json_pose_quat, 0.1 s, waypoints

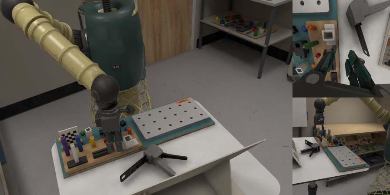R 825 -55 97, 1 1 -100, 100 -9 1, 36. Camera 1524 -30 785, -80 11 -59, 18 98 -6
{"arm": {"position": [0.825, -0.055, 0.097], "rotation": [0.001, 0.739, 0.673, 0.006], "gripper": 0.036}}

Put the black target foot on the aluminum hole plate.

{"arm": {"position": [0.802, -0.099, 0.082], "rotation": [-0.003, 0.638, 0.770, 0.007]}}
